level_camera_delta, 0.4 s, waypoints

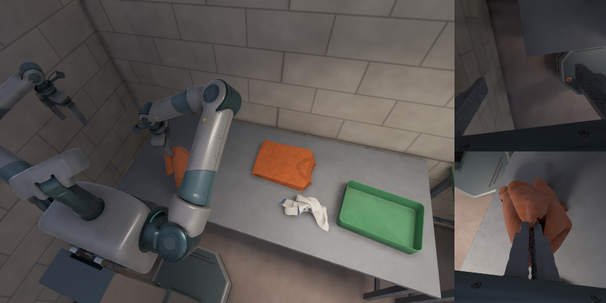R -360 900 653, 0 100 0, -1 0 100, 4. L -804 766 777, 0 100 0, 94 0 -33, 128. Base. Camera 1342, -8 81 58, 100 10 0

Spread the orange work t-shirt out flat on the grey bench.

R500494501500500500496 L500494500 B500500500
